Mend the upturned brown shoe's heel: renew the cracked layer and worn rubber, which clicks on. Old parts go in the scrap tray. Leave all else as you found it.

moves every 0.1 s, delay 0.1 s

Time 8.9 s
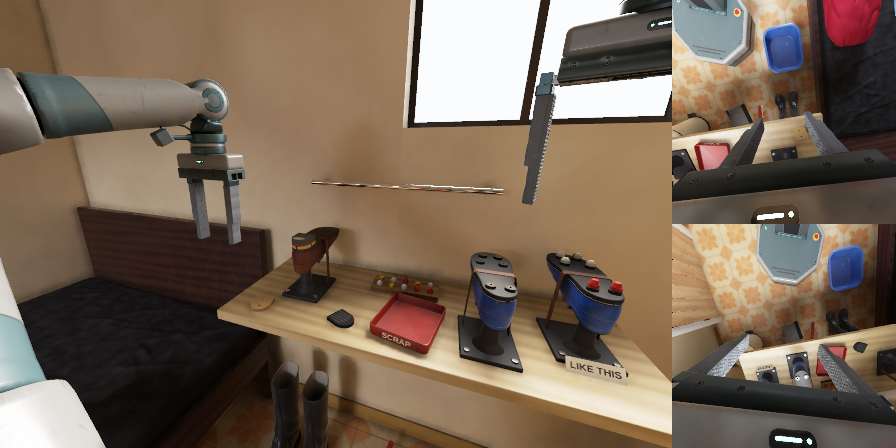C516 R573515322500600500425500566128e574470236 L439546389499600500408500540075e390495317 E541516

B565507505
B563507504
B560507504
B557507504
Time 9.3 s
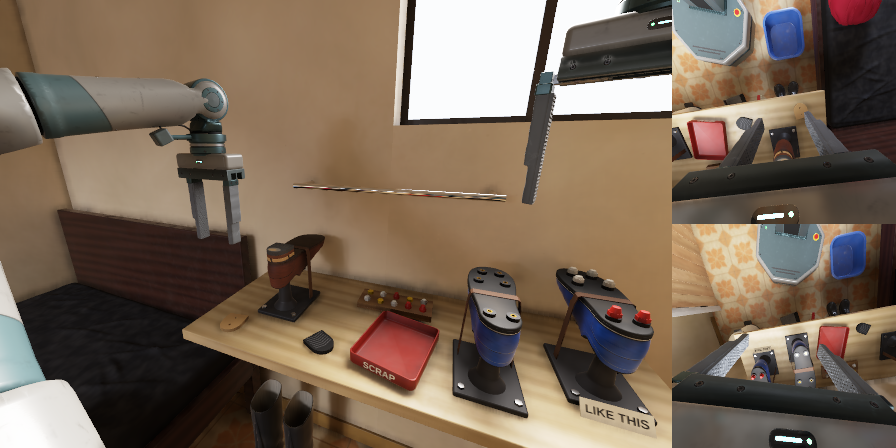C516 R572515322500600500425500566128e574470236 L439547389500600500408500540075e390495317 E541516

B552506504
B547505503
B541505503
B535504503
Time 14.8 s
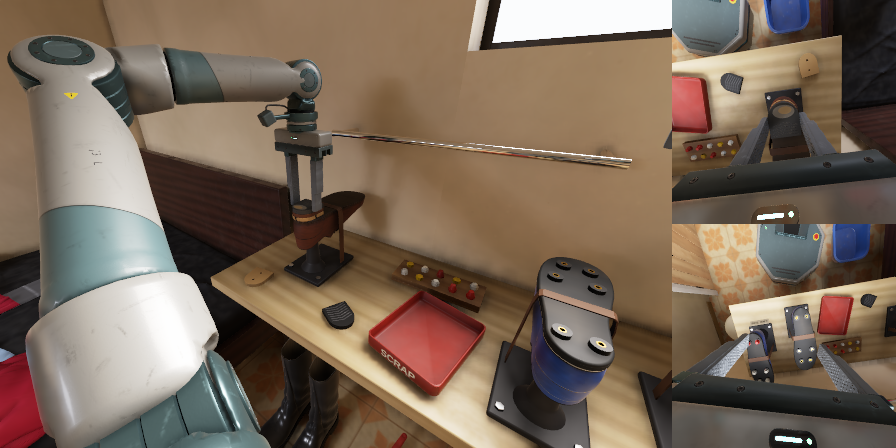C526 R591511304500600499441500581128e576466223 L483562405500600500419500559057e417498351 E554526

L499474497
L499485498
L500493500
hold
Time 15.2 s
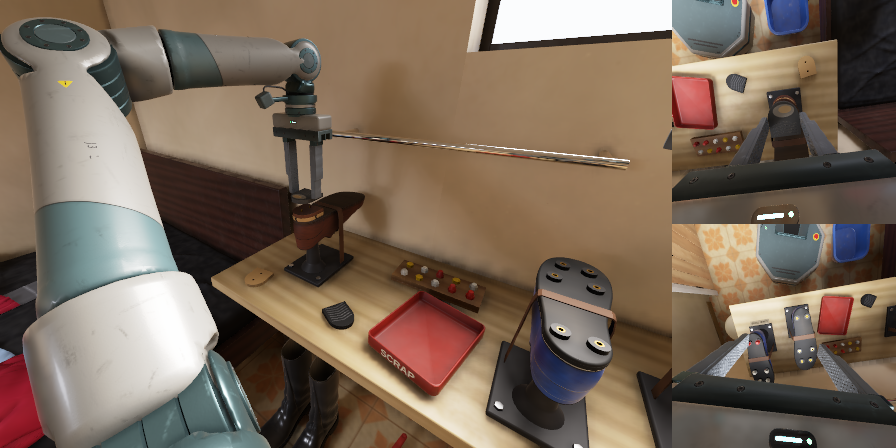C526 R591511304500600500441500581128e576466223 L483554405500600500419500559050e419494349 E554526

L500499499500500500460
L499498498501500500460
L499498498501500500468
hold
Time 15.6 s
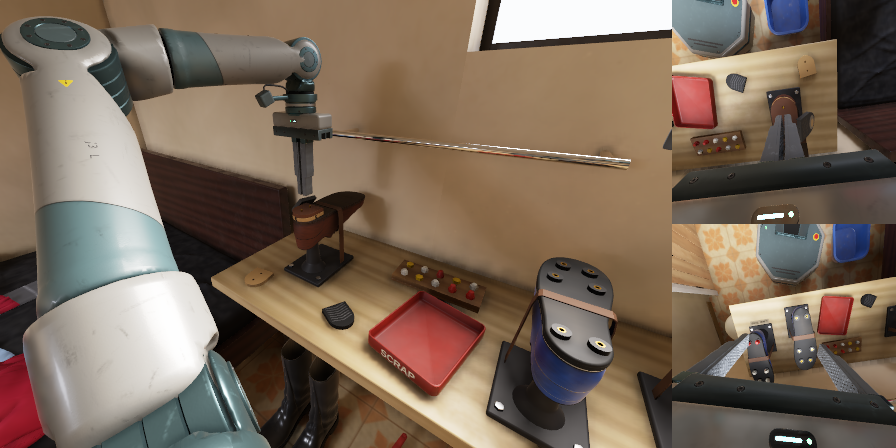C526 R591512304500600500441500581128e576466223 L483554405500600500419500559001e419494349 E554526

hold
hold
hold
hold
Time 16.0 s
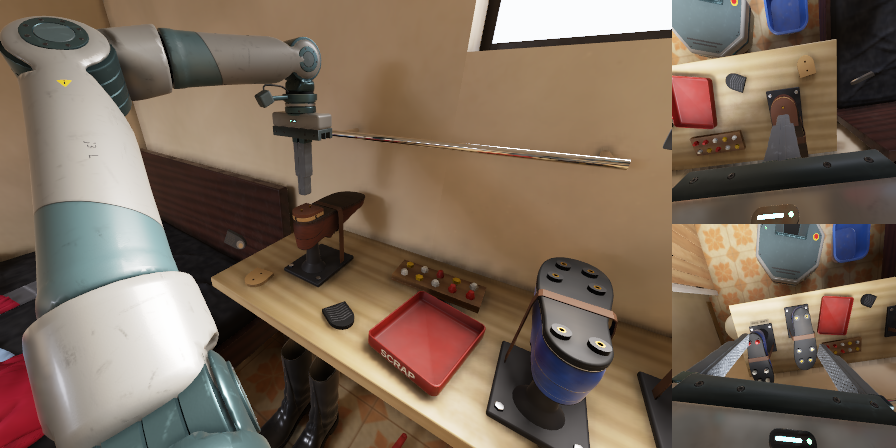C526 R591511304500600500441500581128e576466223 L483554405500600500419500559000e419494349 E554526

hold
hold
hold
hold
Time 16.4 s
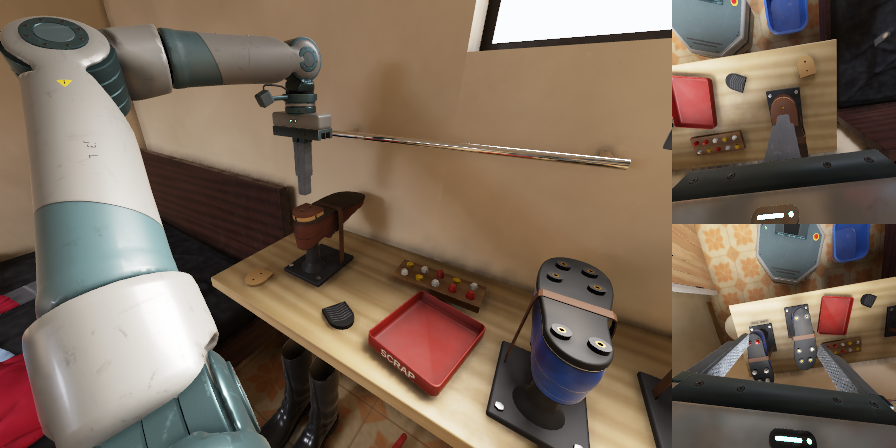C526 R591512304500600500441500581128e576466223 L483554405500600500419500559000e419494349 E554526

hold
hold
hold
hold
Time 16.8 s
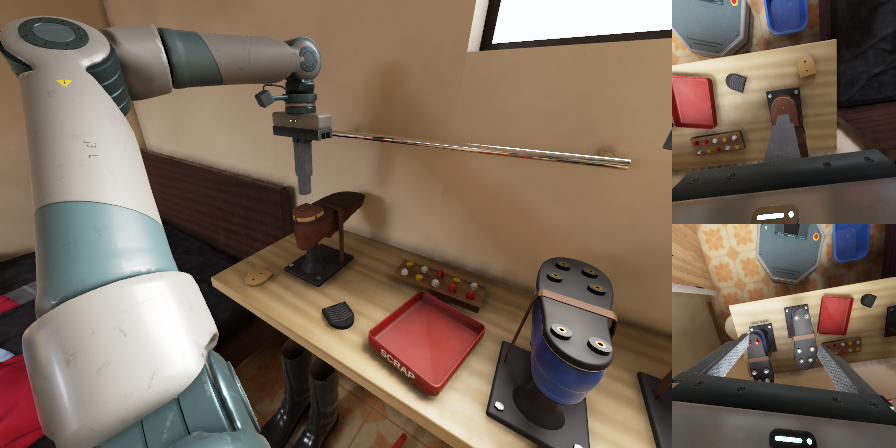C526 R591512304500600500441500581128e576466223 L483554405500600500419500559000e419494349 E554526

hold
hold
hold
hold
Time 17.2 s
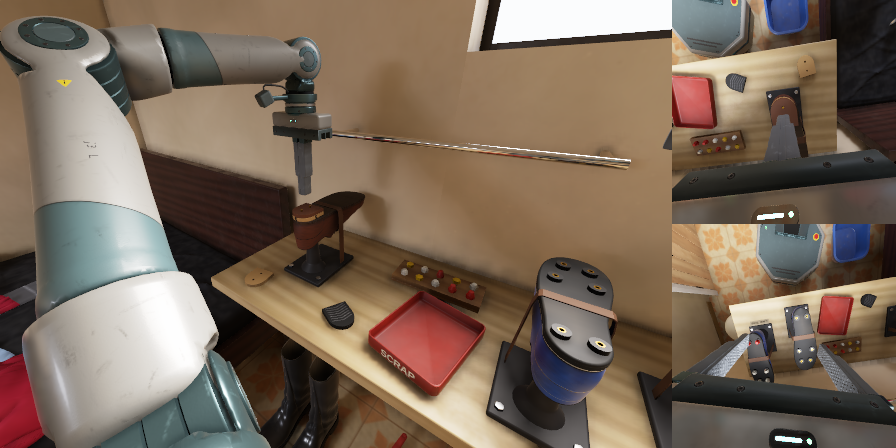C526 R591512304500600500441500581128e576466223 L483554405500600500419500559000e419494349 E554526

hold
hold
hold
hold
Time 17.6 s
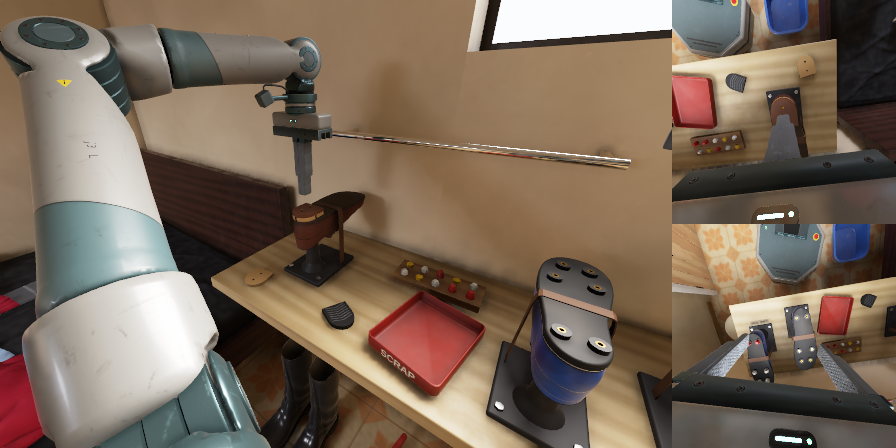C526 R591512304500600500441500581128e576466223 L483554405500600500419500559000e419494349 E554526

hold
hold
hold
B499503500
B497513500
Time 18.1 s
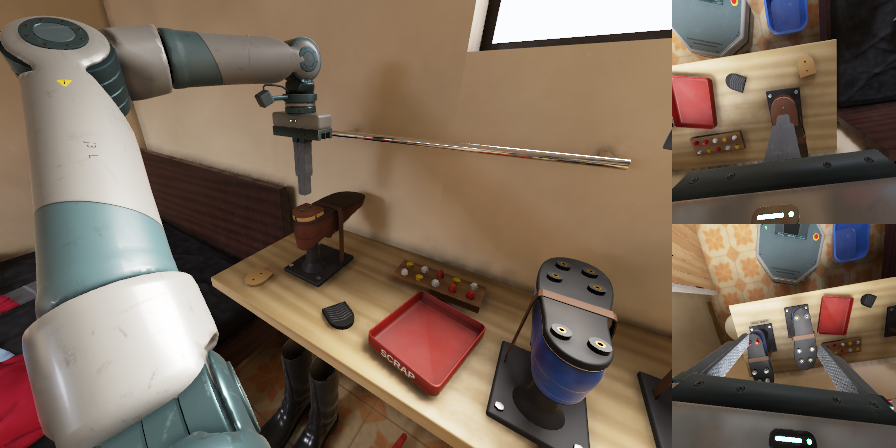C526 R591511304500600500441500581128e576466223 L483554405500600500419500559000e419494349 E554526

B494527500
B492536500
B492535500
B495524500
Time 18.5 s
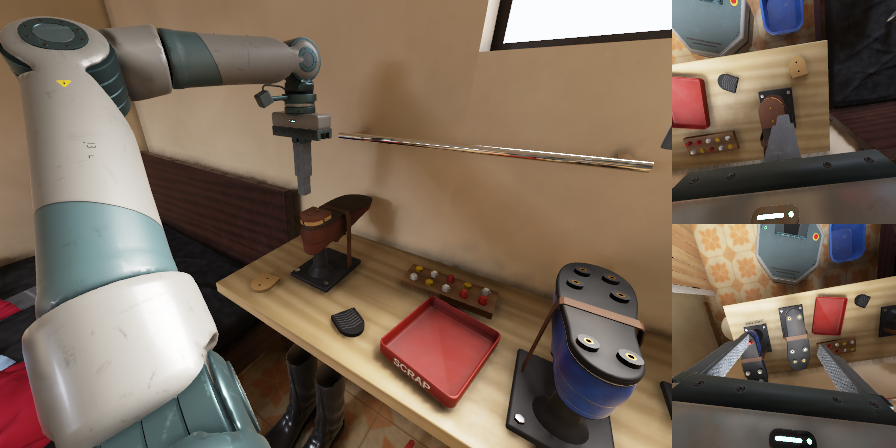C526 R591512305500600500441500581128e576466224 L483554405500600501419499559000e418494349 E554526

hold
hold
hold
hold
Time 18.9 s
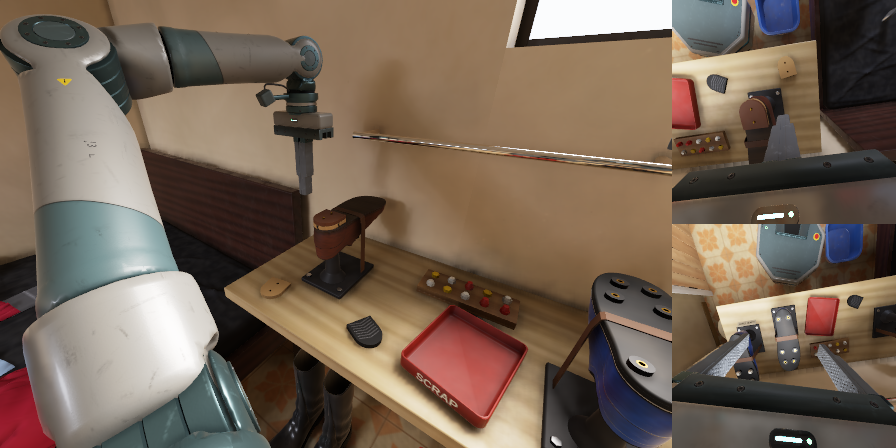C527 R592511304500600500441500581128e577466222 L484554404500600500419500559000e420494348 E554526

hold
hold
hold
hold
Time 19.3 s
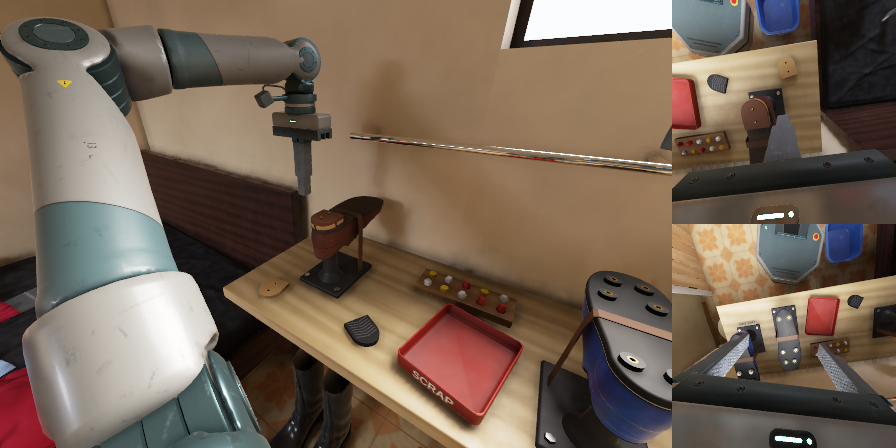C526 R591511305500600499441501581128e577466223 L483554405500600500419500559000e419494348 E554526

hold
hold
hold
hold
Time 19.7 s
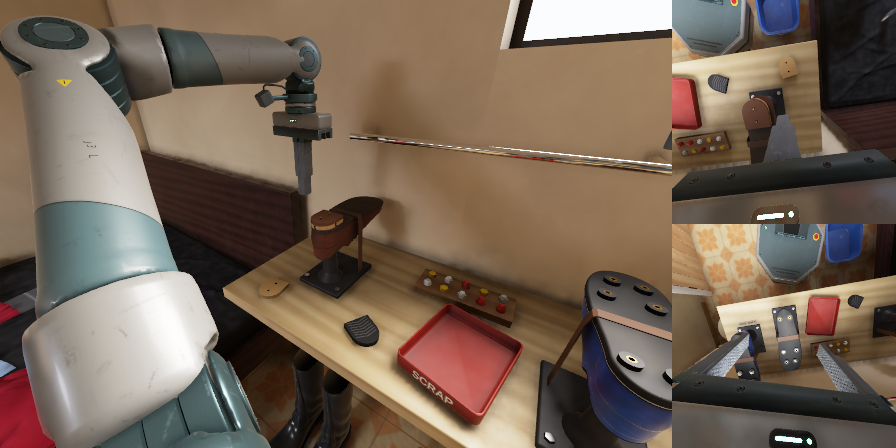C526 R591512304500600500441500581128e576466223 L483554405500600500419500559000e419494349 E554526

L484500498501497499540
L468501497502494498540
L450502496503491498540
L440503495504490498540e456518475
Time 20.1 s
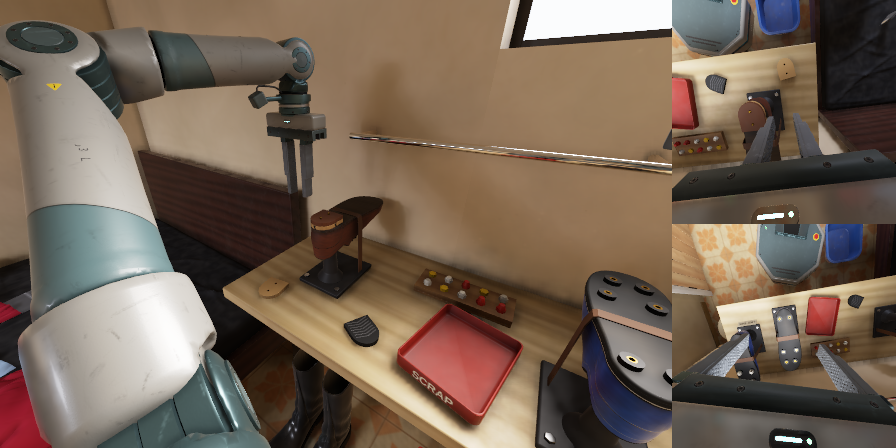C526 R591512304500600500441500581128e576466223 L478554405501600501417500556040e414496347 E554526

L436503495504488498529e456516470
L435503495504488498500e459514466
L435503496504488499500
L434504496504488499500
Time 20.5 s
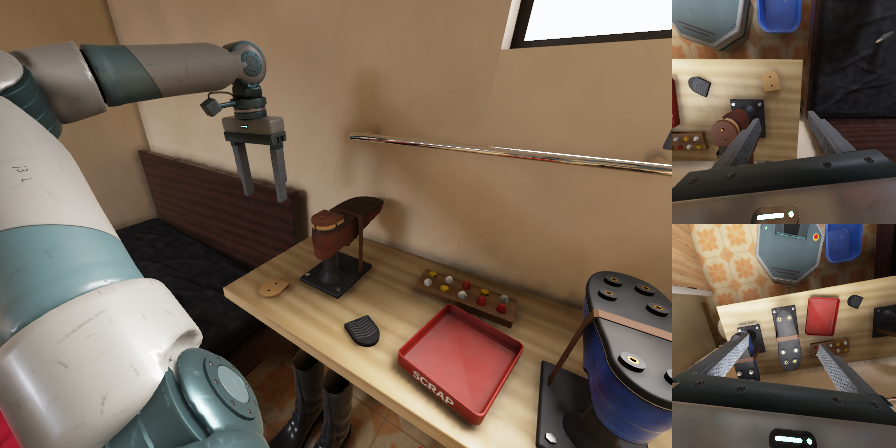C526 R591512304500600500441500581128e577466223 L457556404504600507410501544088e398503336 E554526

L434505497505488499500
L433507497505488499500
L434509498506488500500
L435512499506488500500
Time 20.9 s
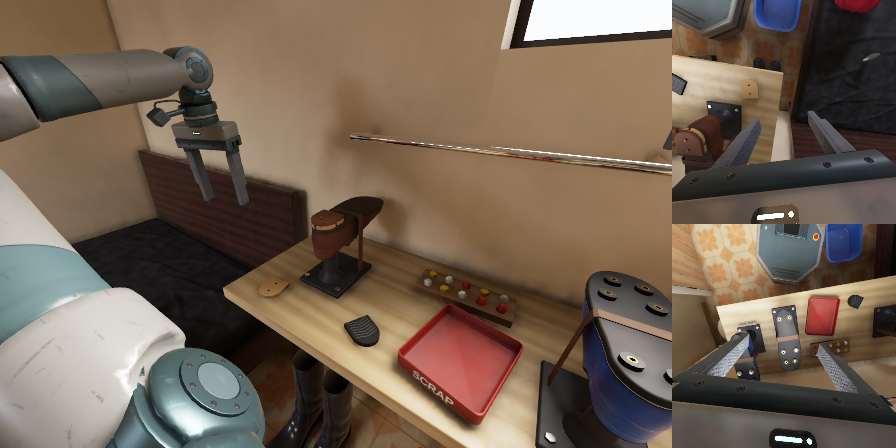C526 R592512304500600500441500581128e577466223 L434558403505599513405501531088e386508323 E554526

L436516501506488500500
L437520502507488499500
L438524504507489500500
L440526505508489500500
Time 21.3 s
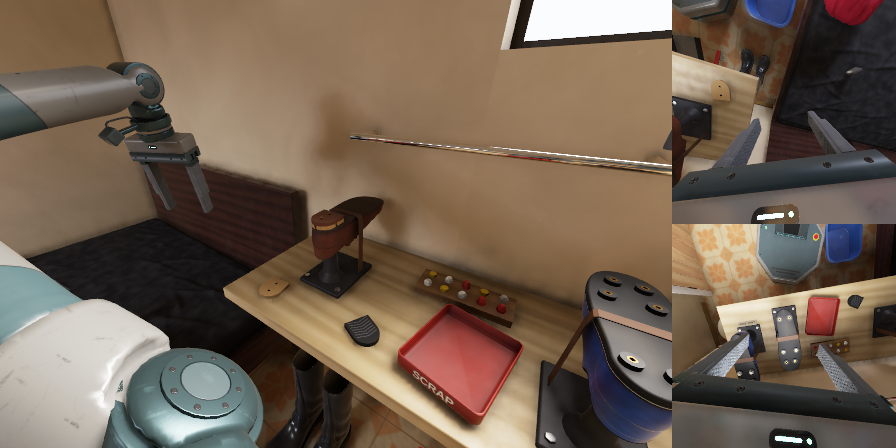C526 R592512304500600500441500581128e577466224 L411564404504598521401501517088e378514312 E554526

L442530506508490500500
L444533507509490500500
L447537508509490501500
L449539509509491501500
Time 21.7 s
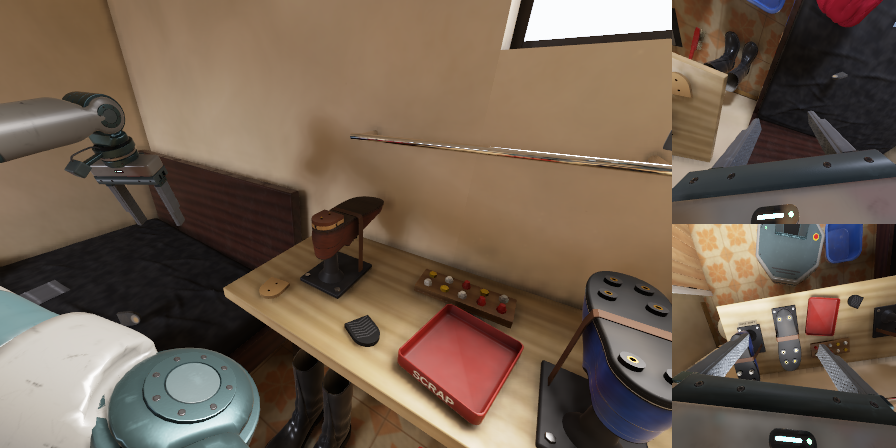C526 R592512304500600500441500581128e577466224 L390575406502595531400501504088e372523303 E554526

L452542511509491501500
L454544512509492501500
L457546513510492501500
L458547513510493502500
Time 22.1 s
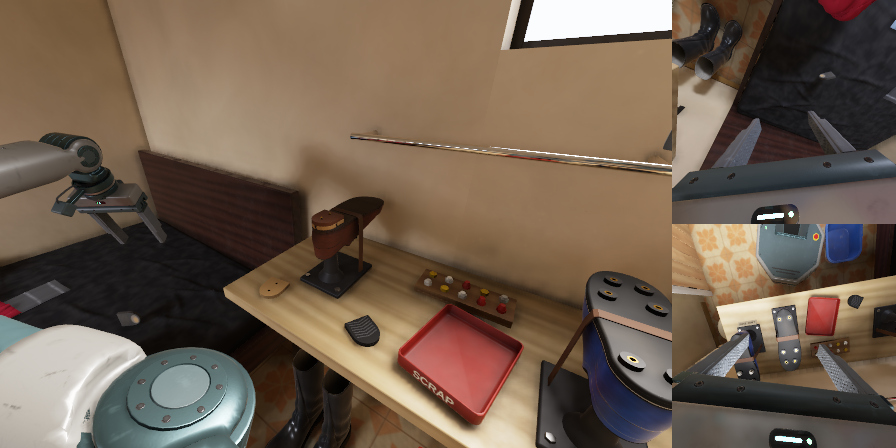C526 R592512305500600500441500581128e577466224 L373590411498591541400501493088e368533298 E554526

L460548513510493502500
L461549514510493502500
L461549514510493502500
L461549514510493502500
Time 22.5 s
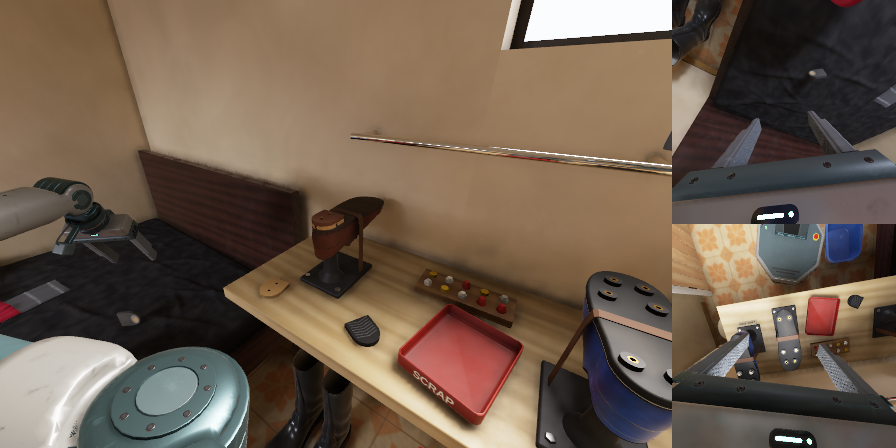C526 R592512305500600500441500581128e577466224 L358608416492586551401500485088e365546297 E554526

L461549514510493502500
L461549514510493503500
L461550514509493503500
L462550513509493503500
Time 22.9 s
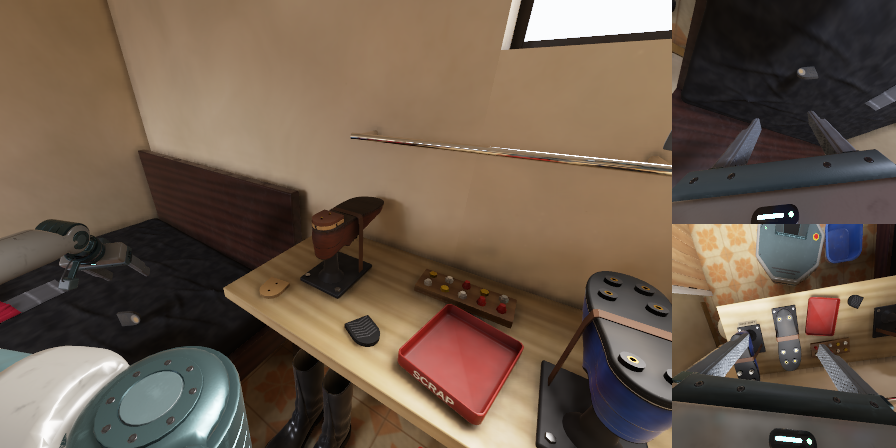C526 R592512305500600500441500581128e577466224 L344626421486579560403501476088e364559297 E554526

L465551513508494503500
L468553512506495502500
L474552511504497502500
L478550509503498501500
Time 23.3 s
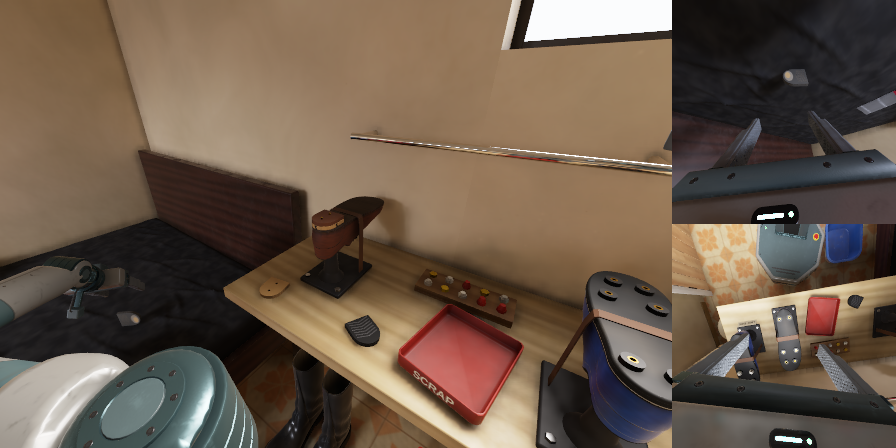C526 R592512305500600500441500581128e577466224 L331645426479573566405500470088e366574302 E554526

L483543507
L488535505
L493521502
L497509500
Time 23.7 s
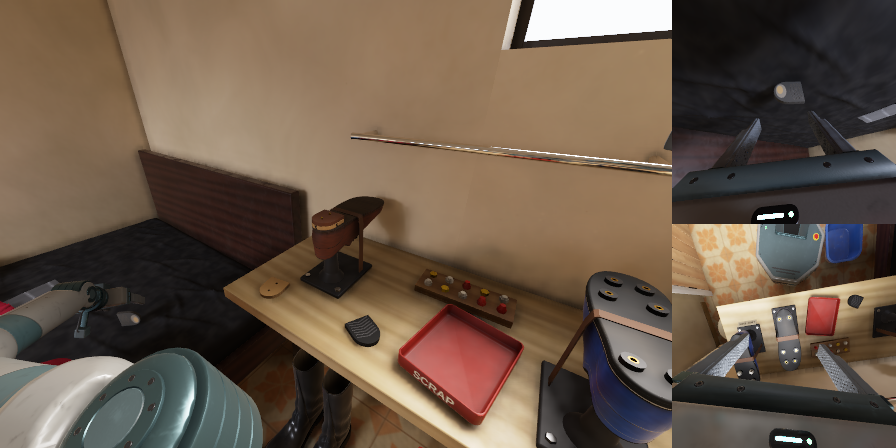C526 R592512304500600500441500581128e577466223 L325662429478571567405501469088e371587309 E554526

hold
hold
hold
hold
hold
